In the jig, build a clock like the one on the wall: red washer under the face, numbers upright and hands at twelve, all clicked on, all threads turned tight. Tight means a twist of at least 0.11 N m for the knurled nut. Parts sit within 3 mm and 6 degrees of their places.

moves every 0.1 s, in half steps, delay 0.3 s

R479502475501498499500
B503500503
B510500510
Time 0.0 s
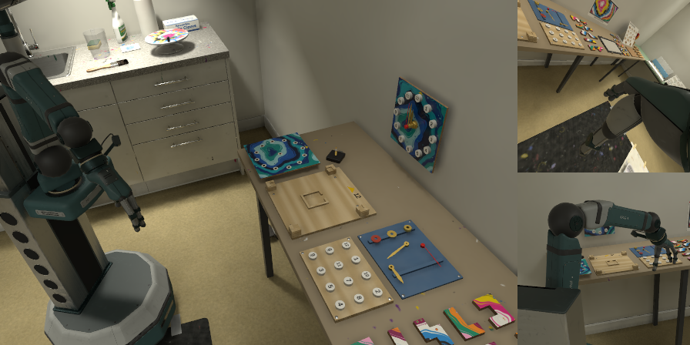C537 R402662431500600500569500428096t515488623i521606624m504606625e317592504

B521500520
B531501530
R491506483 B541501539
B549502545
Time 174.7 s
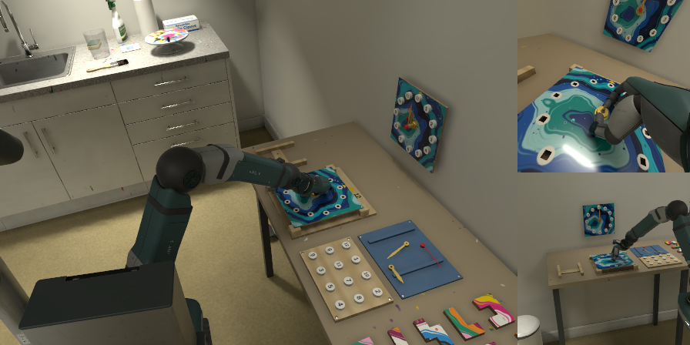C537 R527710491491592539597499523007t522531607i518562607m507545563e443616407

hold
Rt498519487i503482490
Rt499519489i504483491
Rt498510495i501491496
Rt499500500i499500500
Rt500497500i500502500
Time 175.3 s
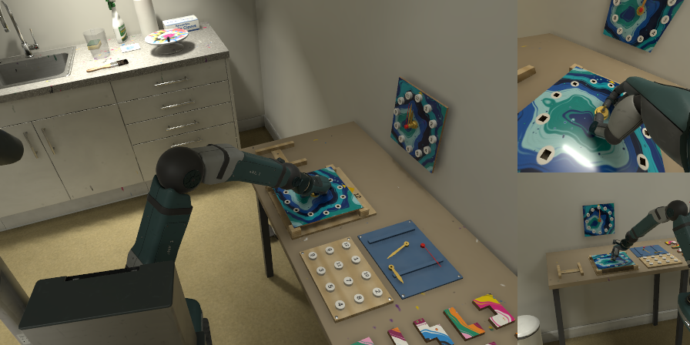C537 R527710491491592539597499523007t522531606i519562607m507545563e443616407

Rt500495501i499505500
Rt498492501i499508500m500499503
R496500499t496493500i499509500m500499506
Rt496497499
Rt496499499i500501500m499500506
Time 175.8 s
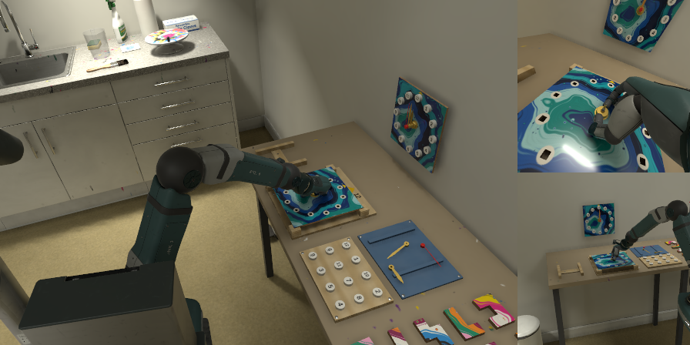C537 R527710491491592539597499523010t522529607i518563607m507545563e443616407

Rt497500499m499500505
Rt497500500m500499505
hold
Rt498501500
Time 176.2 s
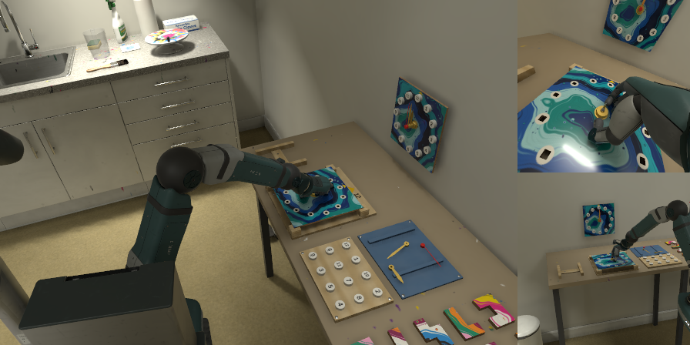C537 R527710491491592539597500523019t518523607i517571607m507544569e443616407

hold
Rt499501500
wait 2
R496502499494494497500t500501500
R496502499488486495500
R496502499484480491500
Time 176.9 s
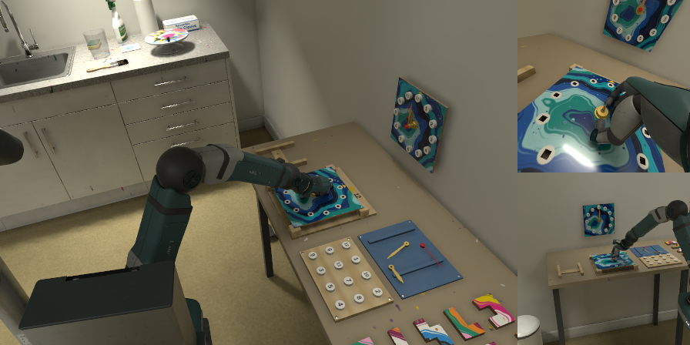C537 R527710491491592539597500523018t516524606i517570607m507543574e443616407

R497500500481476488500t499500500
R497500500480474489500
R494498503480474489500
R493498502481474488500
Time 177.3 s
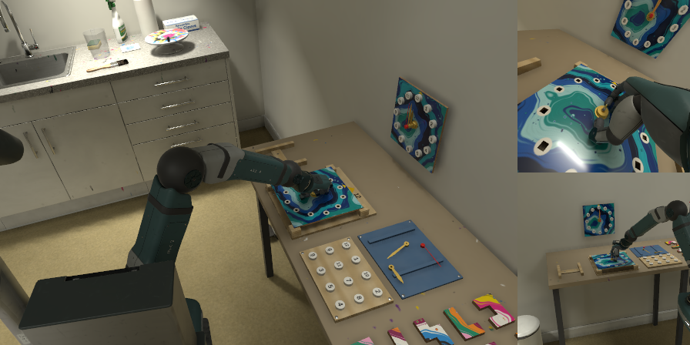C537 R527710491492595530594498534017t518524606i517570607m507543574e443616407

R496498502481474488500
R496498502483474489500
R494498503481474491500t501500500
R493498502481474491500
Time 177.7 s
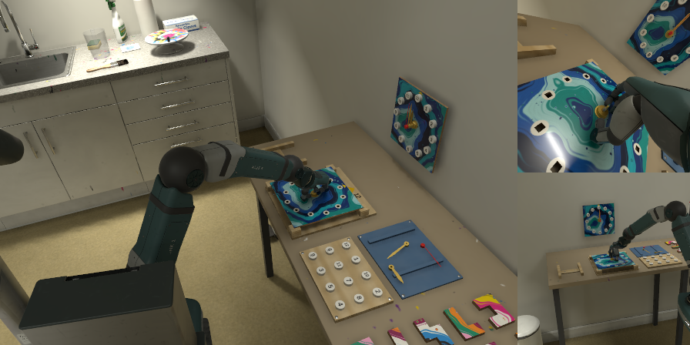C537 R527710490495599514585497552017t516524606i517570607m507543574e444617408

R494498500484476491500
R496498499491486495500
hold
hold
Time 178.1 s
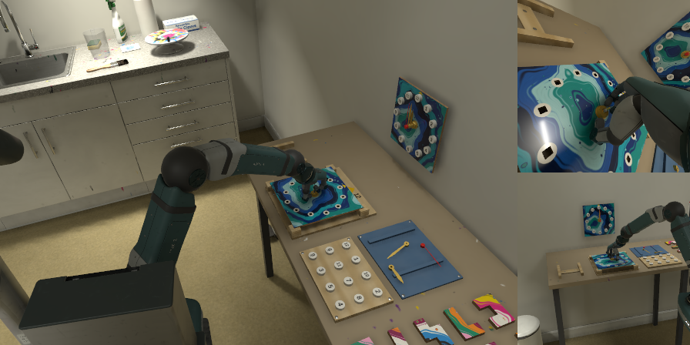C537 R527709490501600500573500568017t517525606i517570607m507543574e445618410

Rt500505500i500496500
hold
Ri500496500
Ri500496500
Ri500496500
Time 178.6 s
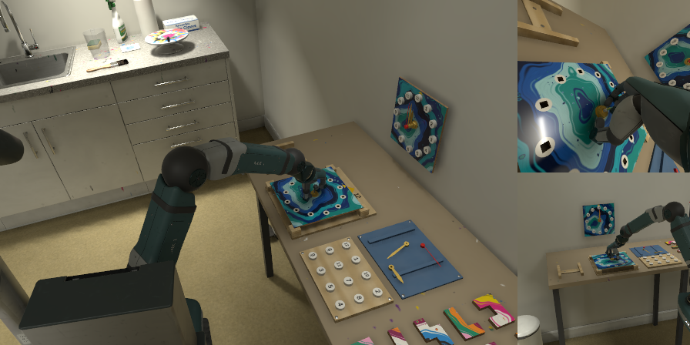C537 R527709490502600497570500571016t517525606i517569607m507543574e445618410

Rt500501500i500495500
Rt500502500i500501500
Rt501503500
Rt501503500
Rt501502499i501495498
Rt501509495i502487494m500500497
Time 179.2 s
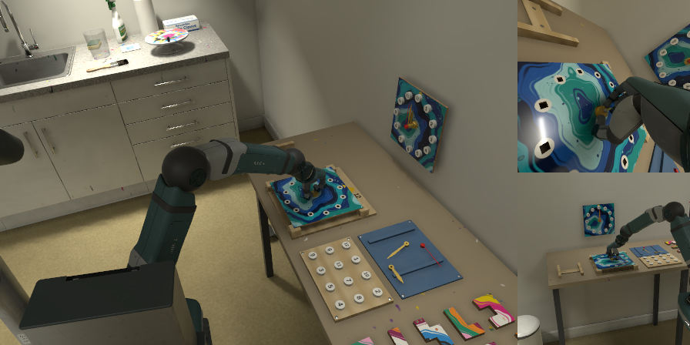C537 R527709490502600497570500571008t517531606i518565608m507543574e445618410

Rt502517491i504481490
Rt502519490i504481489m500500497
Ri504481489m500500497
R496500499t502519489i504480489m500500497
Rm500500497
Rm500500497
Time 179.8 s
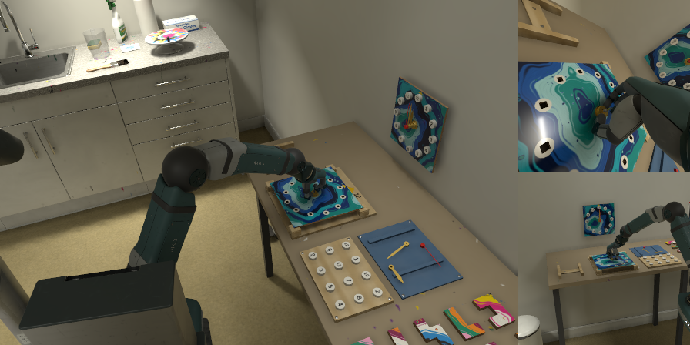C537 R527709490502600497570500571006t518532606i518564608m507543571e445618410

hold
R496502499503504503500m500500497
R496502499504510504500
R497502497506514505500m500500497
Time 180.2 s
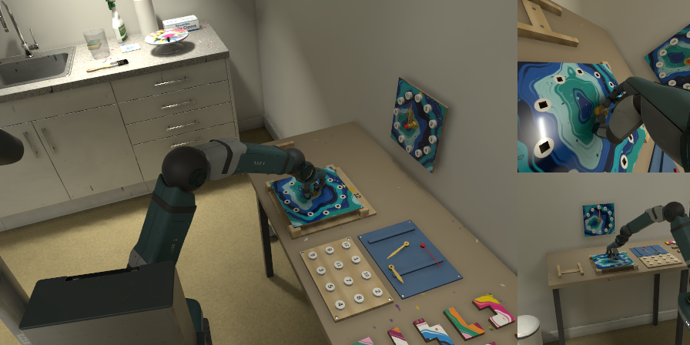C537 R527709490502600498570500571006t518533606i518563608m507543567e445618410

R497502497507514507500
R496502496507514507500
R496502496509514505500i503480488m500501499
R497502494509514505500
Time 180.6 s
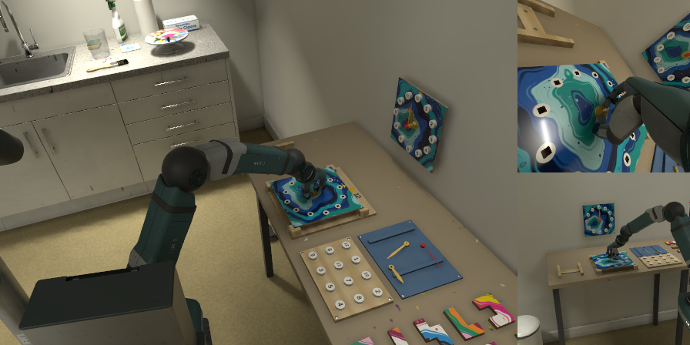C537 R527709491499600501575500566006t517532607i519564608m507543564e445618410

R497502494509514505500
R498502496509514505500
R498502496509514505500
R497502494509514505500
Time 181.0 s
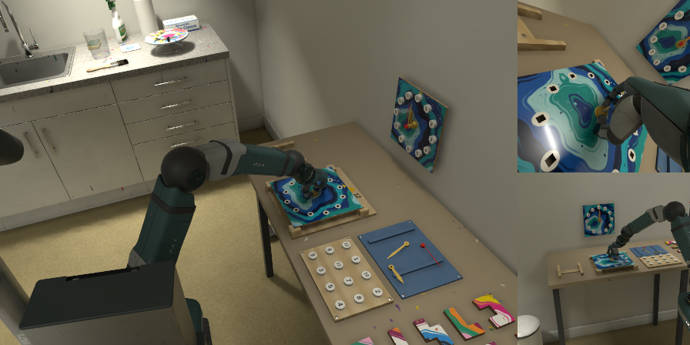C537 R527709491495600507581500559006t516532607i519564608m507544563e445617409

R497502494509514505500t506520488m500501500
R497502494509514505500
R497502494509514505500
R497504494509514505500
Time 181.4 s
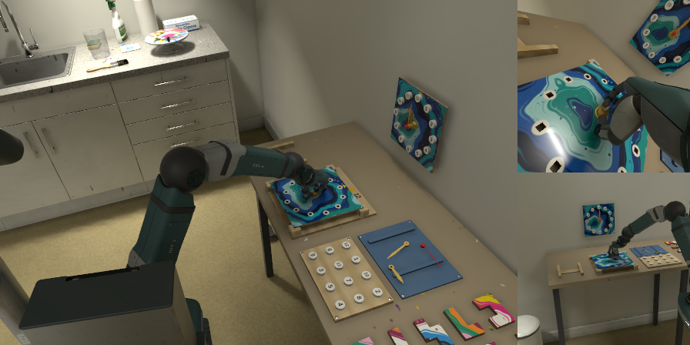C537 R527709491492599514586499551007t514532606i519564608m507544563e444617409

R497504494510514504500
R497504494510514504500
R498504496510514504500
R498504496512514505500
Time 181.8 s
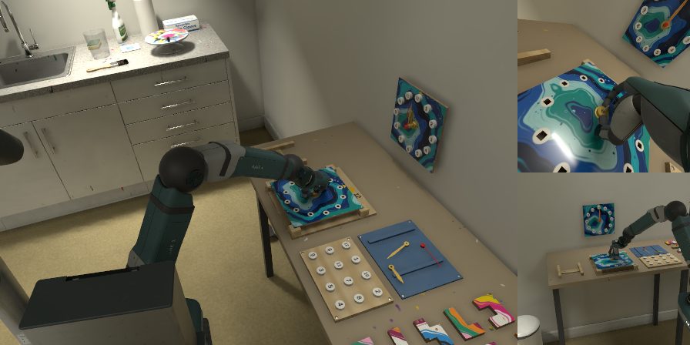C537 R527709491491597521591500542007t514532606i520564608m507545563e444617408

R497504494512514505500t509520488
R497504494510514504500
R498504496510514504500
R498504496511514502500
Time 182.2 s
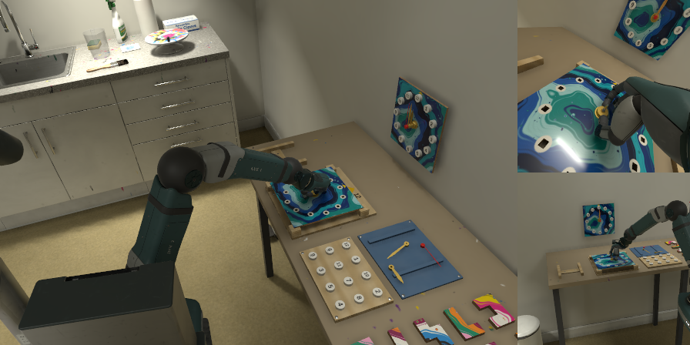C537 R527709491490595529594500533007t513533606i520564608m507545563e443616408

R498502496511512502500
Rt509519489
hold
hold
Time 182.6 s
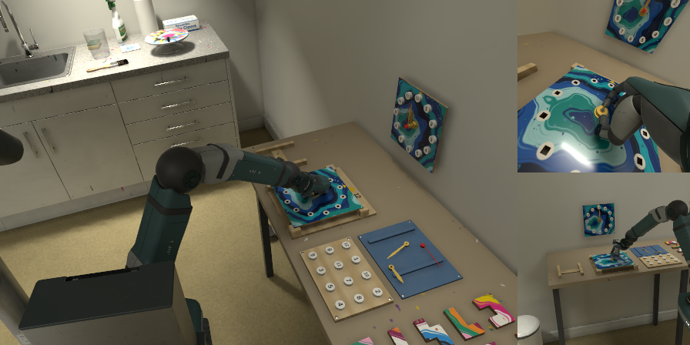C537 R527709491491592538597500525006t514533606i519564608m507545563e443616407

R497502497t505510495i501489494
Rt499500500i500499500
Rt499498500i500502500
Rt499495500i500505500
Rt500492501i499507500m500499503
Rt502493501i499507500m500499507
Rt503494501i498504499m500498507
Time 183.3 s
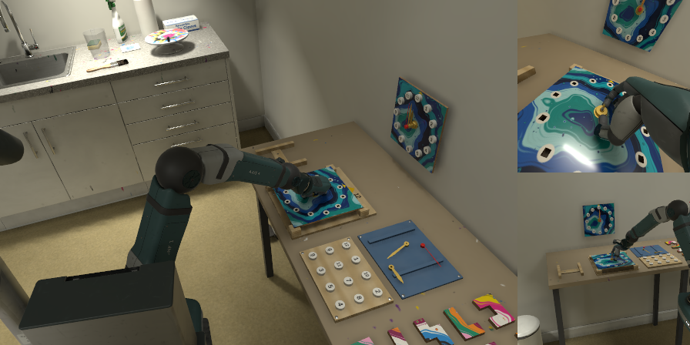C537 R527709491491592539597500523007t514532606i519564609m507545563e443616407

Ri498500499m500499507
Rt503497501m499500505
Rt501499500
hold
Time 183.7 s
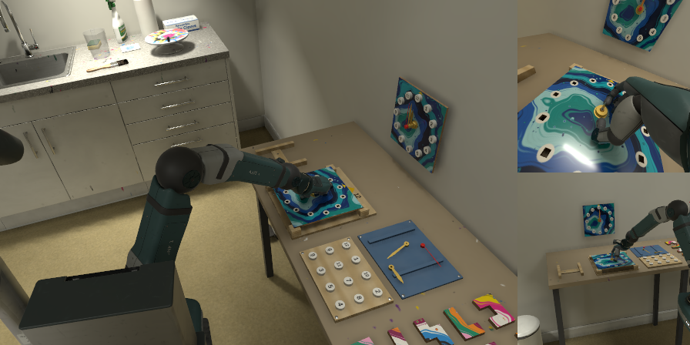C537 R527710491491592539597500523017t515525606i518571608m507544569e443616407

Rt499501499m500500501
Rt499501500
R497498500499498499500
R497498500493492496500
R497498500487484493500
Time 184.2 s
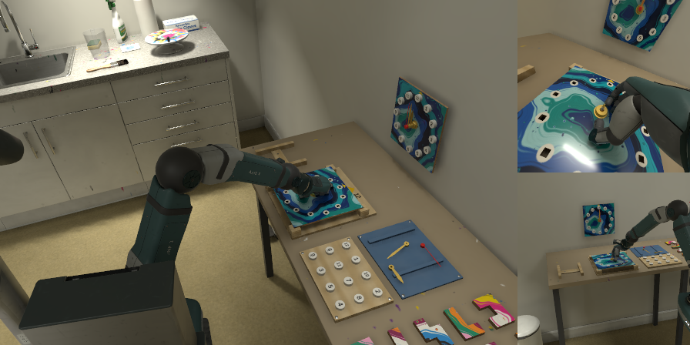C537 R527710491491592539597500523018t517523606i517570607m506544574e443616407

R497498500484480491500
R496498502484478491500
R496500502484478491500
R496500502483476489500
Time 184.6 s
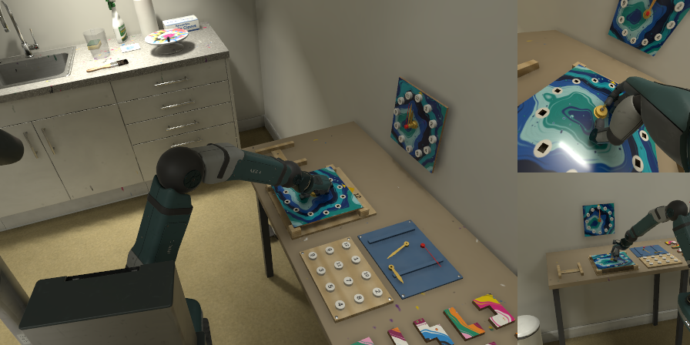C537 R527709491491594532595498531018t517524607i517570607m506544574e443616407

R494500500483476489500
R496498502484478491500
R496498502484478491500
R496500502484476491500
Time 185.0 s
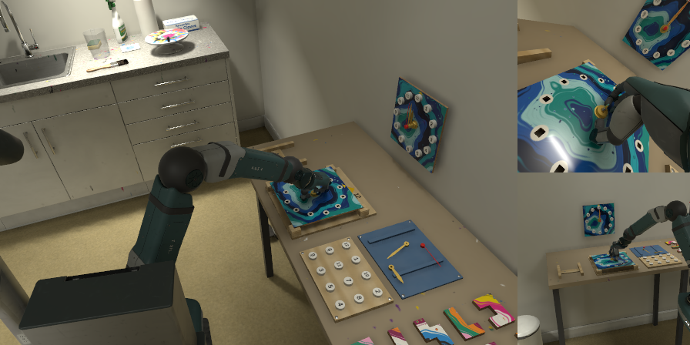C537 R527710491494598519588497547018t517524607i517570607m506544574e444616408

R494498500484476491500
R494498500484476491500
R494500500484478491500
R496500502490484493500
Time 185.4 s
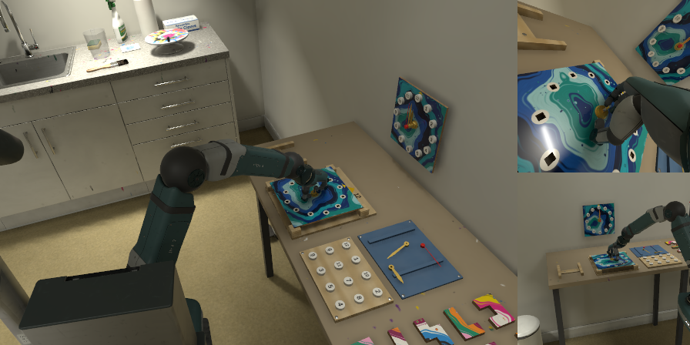C537 R527710491499600506578497562018t517524607i517570607m506544574e444617409

R496500499494492497500
hold
hold
hold
